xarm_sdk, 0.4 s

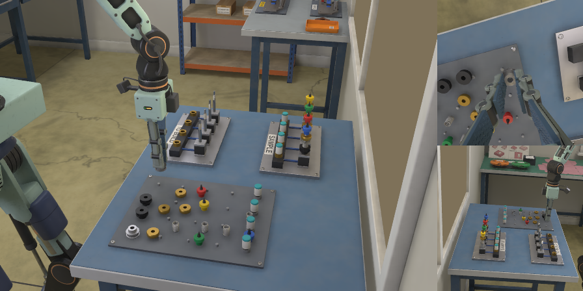R 428 126 66, 1 1 -100, -12 99 1, 17. Base. Camera 863 -750 673, -27 82 -51, 95 31 0
arm.set_servo_cartesian([428.3, 126.3, 66.3, 179.6, 0.7, -173.0])
arm.set_gripper_position(103)
base.move(0.0, 0.0, 0.0)

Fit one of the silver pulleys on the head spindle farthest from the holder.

arm.set_servo_cartesian([433.9, 207.0, 115.5, 179.5, 0.5, -172.9])
arm.set_gripper_position(62)
base.move(-0.2, 0.0, 0.0)
